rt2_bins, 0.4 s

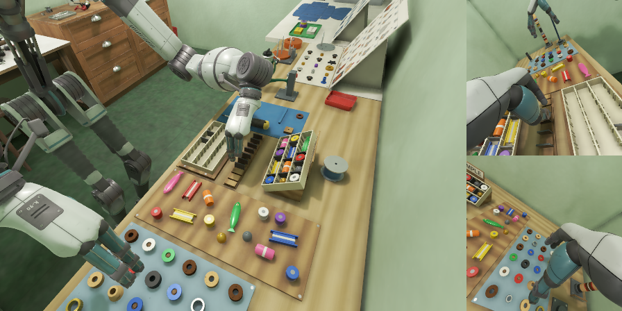R 584 -333 171, 0 0 -100, 100 0 0, 119, tips 21 -14 152, 30 130 154, 6 130 155. L 637 79 59, -1 -16 -99, -25 96 -15, 2, tips 21 -42 153, 24 -75 155, 9 -54 92. Base. Camera 876 -366 582, -33 60 -73, 89 45 -3

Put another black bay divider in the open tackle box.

0 128 128 128 128 128 128 0 128 128 128 128 128 128 128 128 128 140 124 110 128 128 128 251 128 128 128 128 128 128 128 128 128 128 128 128
